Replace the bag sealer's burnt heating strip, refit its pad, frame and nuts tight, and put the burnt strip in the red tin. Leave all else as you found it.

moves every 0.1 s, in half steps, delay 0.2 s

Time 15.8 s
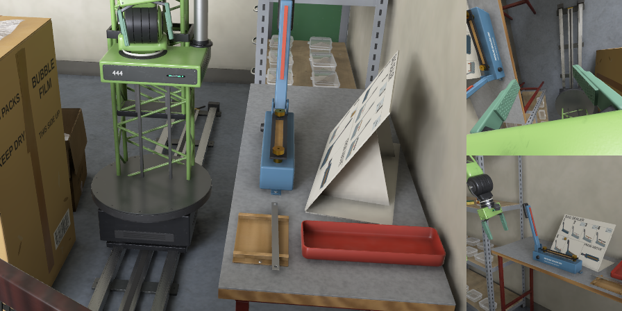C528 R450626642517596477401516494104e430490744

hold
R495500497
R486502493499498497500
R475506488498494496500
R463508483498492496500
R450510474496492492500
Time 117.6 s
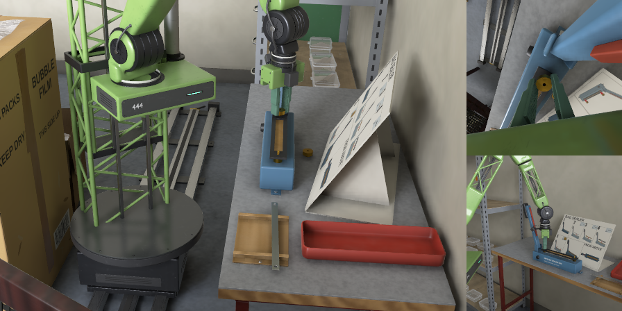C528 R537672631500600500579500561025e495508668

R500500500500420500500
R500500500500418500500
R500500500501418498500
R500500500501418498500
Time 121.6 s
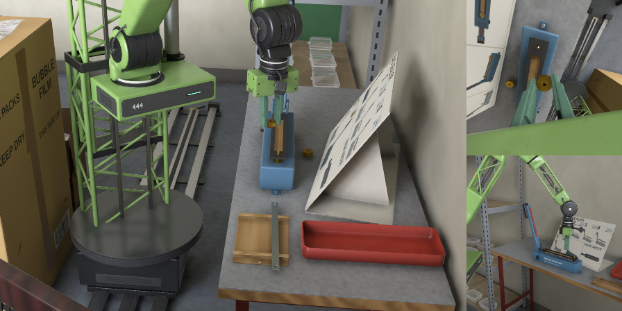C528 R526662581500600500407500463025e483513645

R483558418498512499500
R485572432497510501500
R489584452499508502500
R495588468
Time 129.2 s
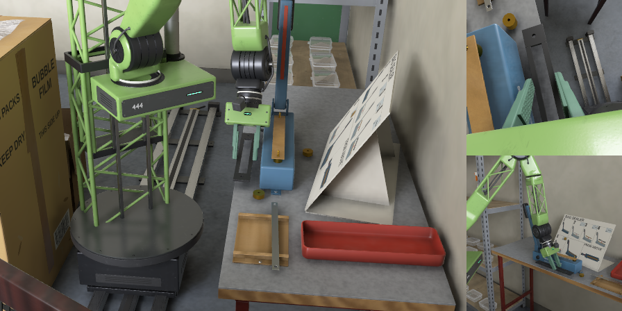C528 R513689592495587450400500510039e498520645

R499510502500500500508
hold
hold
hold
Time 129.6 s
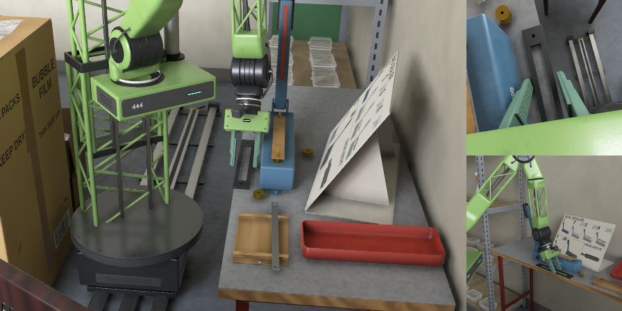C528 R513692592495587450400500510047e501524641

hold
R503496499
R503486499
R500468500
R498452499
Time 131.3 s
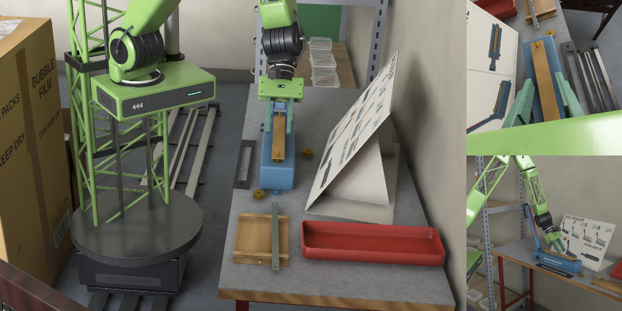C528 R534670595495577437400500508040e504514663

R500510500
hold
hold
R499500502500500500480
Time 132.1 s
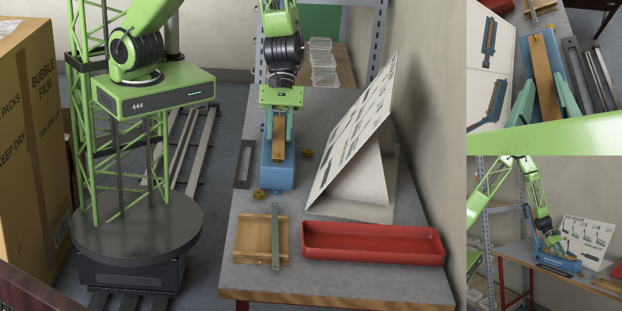C528 R534675594495577436400500508030e507517660

hold
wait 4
R499498502
R500494500
R500490500
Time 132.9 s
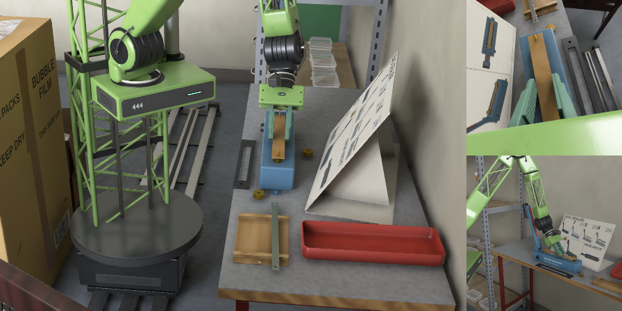C528 R534675594495577436400500508029e507517660

R500488500
R500488500
R501492498
hold
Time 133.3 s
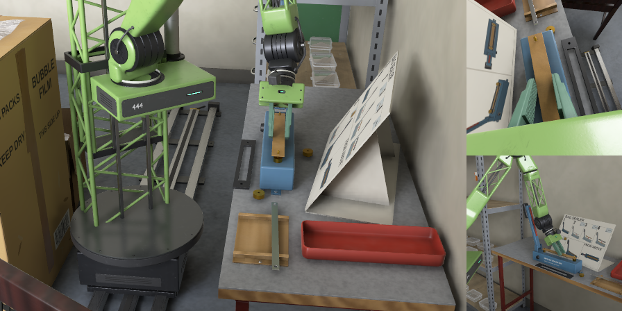C528 R534672594495577436400500508029e505516662

R500500500
hold
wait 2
R500506500
R500512500
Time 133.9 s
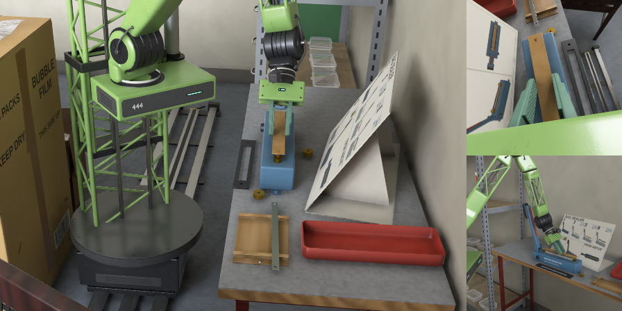C528 R534672594495577436400500508029e505515662

R500514500
R500512500500500500510
R500506500500500500509
R500502500
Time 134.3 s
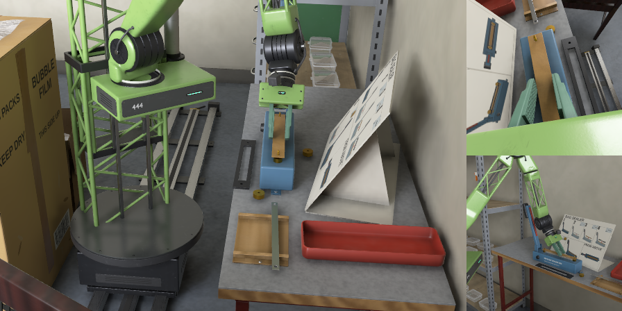C528 R534674594495577436400500508029e507517660

hold
R500500500500500500482
hold
hold
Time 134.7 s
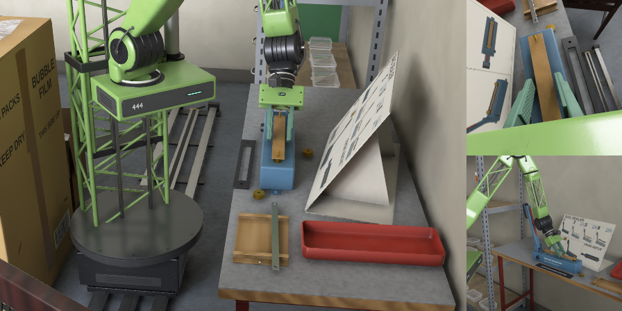C528 R534675594495577436400500508035e507517660

hold
hold
hold
R501498503
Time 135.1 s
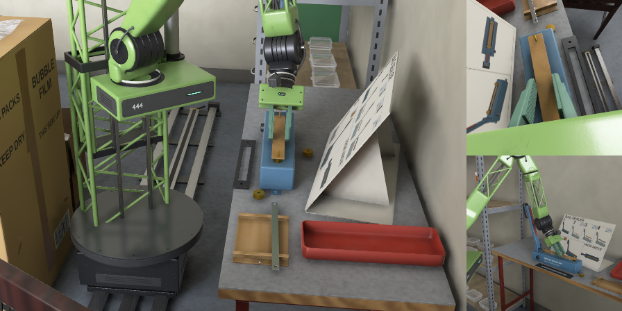C528 R534675594495577436400500508029e507517660

hold
R500498500
R500496500
R500490500
R501486498
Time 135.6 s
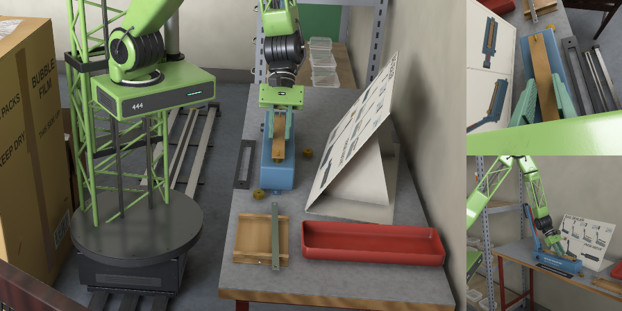C528 R534674595495577436400500508029e507517660

R499488497
hold
R500498500
hold
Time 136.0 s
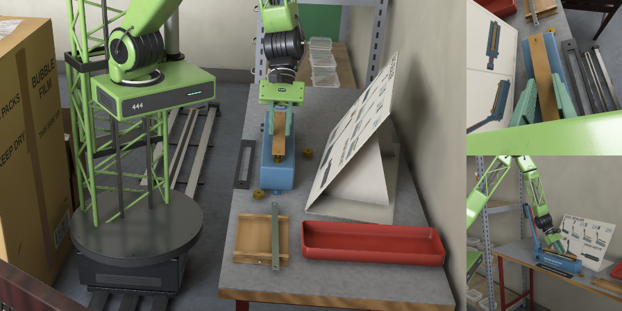C528 R534672594495577436400500508029e505516662

hold
R500492500
R500482500
R498470499
R498468492
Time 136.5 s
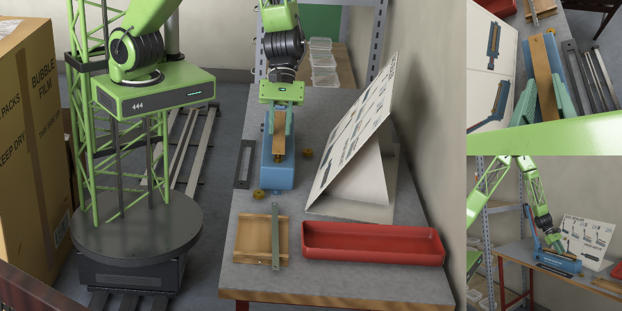C528 R534670594495577436400500508029e504514663

R493472471
R485484447
R479492423
R477492409
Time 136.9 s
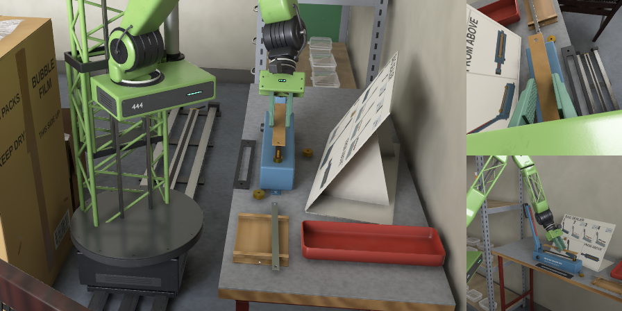C528 R533665592495577436400500508029e500511664

R475496401
R473496400
R475498398
R473498400
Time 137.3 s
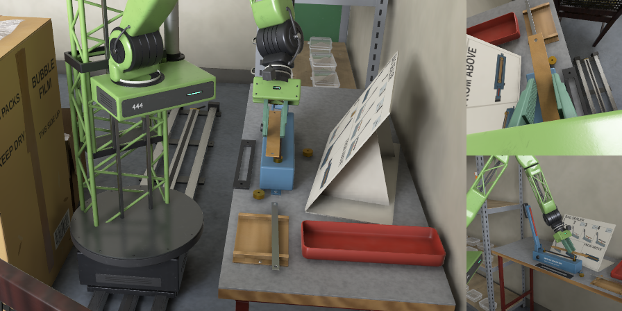C528 R528663570494577437400500508029e493514651

R475500398
R475502398
R473506400
R473514400
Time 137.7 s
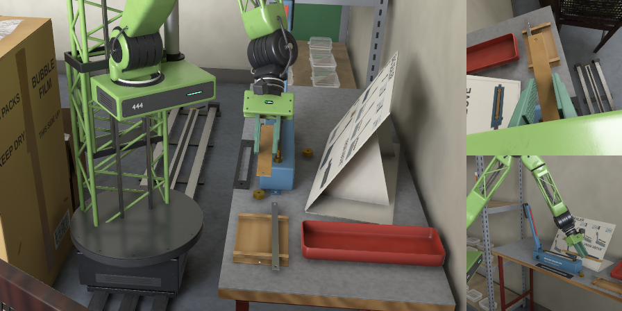C528 R522663551494577437400500508029e489518642

R475520401
R477532405
R479546413
R479558423
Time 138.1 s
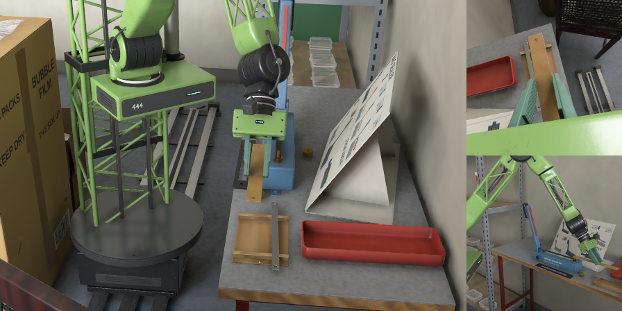C528 R517666529494577437400500508029e485525629

R486568442
R491570463
R496562481
R498548492
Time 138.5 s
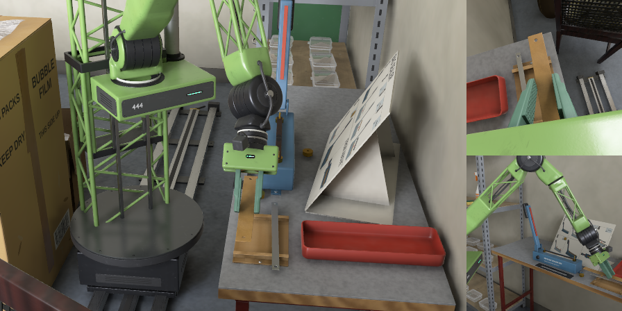C528 R512678512495577436400500508029e485537614

R500532500
R502520501500500500510
R500510500501500498508
hold
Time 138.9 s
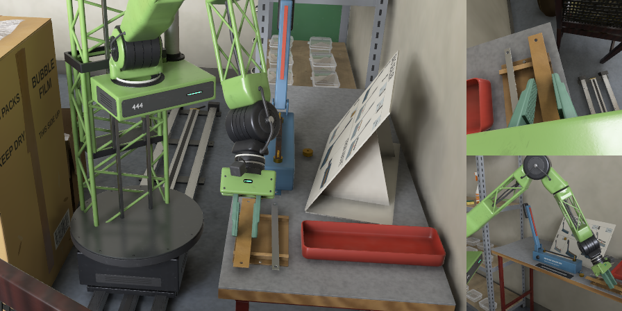C528 R512689509495577436400500508029e487545608

R500502500500500500500
hold
hold
hold
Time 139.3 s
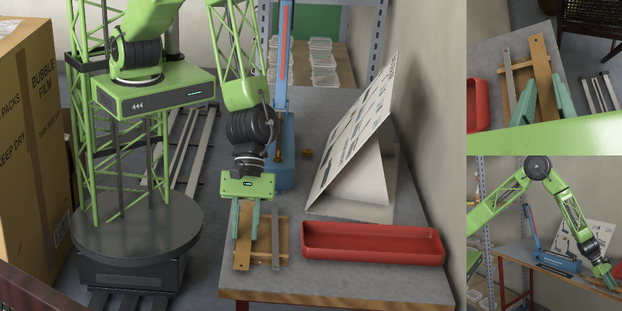C528 R512690509495577436400500508029e487545607

hold
hold
hold
R500490500
R499480502
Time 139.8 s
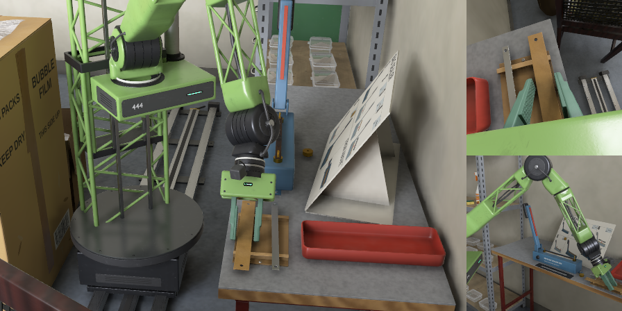C528 R512690509495577436400500508037e487545607

R499462504
R502450511
R507434529
R512430549
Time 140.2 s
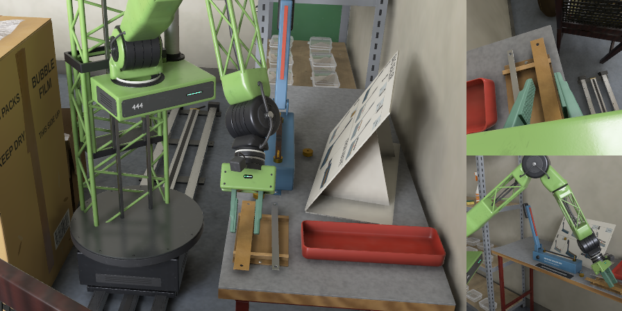C528 R512685510495577436400500508037e486542610

R520438571497500501500
R525454584497500501487
R526468594497500501500
R525478599497500501500
